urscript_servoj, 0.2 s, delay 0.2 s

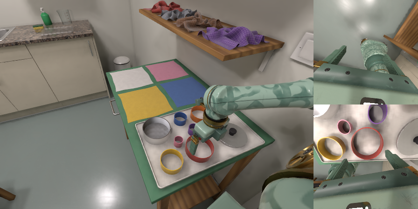R joints 17 87 -30 136 101 -93 77, 297 -360 911, -1 0 -100, -1 -100 0, 110. L joints 65 59 -77 138 105 -112 113, 321 218 914, 1 -1 -100, 0 -100 1, 110. Torso joints 335. Base. Head -33 42. Camera 138 -46 1378, 62 -40 -67, -54 -84 0
servoj([0.2885, 1.5236, -0.5301, 2.3774, 1.7610, -1.6253, 1.3477]) # right
rq_move(0) # right
servoj([1.1419, 1.0245, -1.3421, 2.4017, 1.8293, -1.9489, 1.9711]) # left
rq_move(0) # left
set_torso([0.335])
set_base([0.000, 0.000, 0.0000])
set_head([-0.5753, 0.7338])

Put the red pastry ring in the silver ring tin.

servoj([0.2945, 1.4434, -0.5388, 2.2954, 1.7368, -1.6668, 1.3112]) # right
rq_move(98) # right
servoj([1.1404, 1.0246, -1.3410, 2.4020, 1.8296, -1.9492, 1.9712]) # left
set_base([0.000, 0.000, 0.0003])
